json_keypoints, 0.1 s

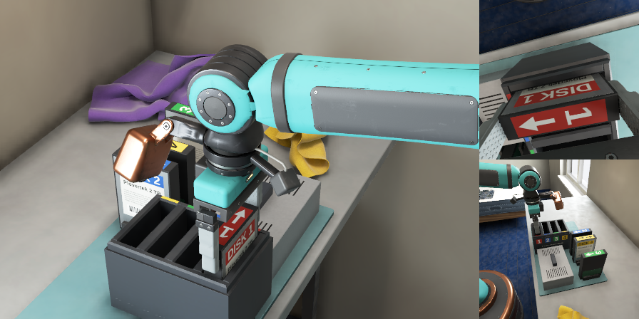R 502 -154 159, 1 0 -100, 39 92 0, 101. Camera 420 631 839, 7 -81 -58, -100 -9 0
{"arm": {"points": [501.2, -153.8, 278.8, 478.1, -209.9, 158.7, 525.6, -98.2, 158.8]}}

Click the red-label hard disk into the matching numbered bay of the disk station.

{"arm": {"points": [501.4, -153.4, 284.4, 480.2, -204.9, 164.4, 523.7, -102.5, 164.4]}}
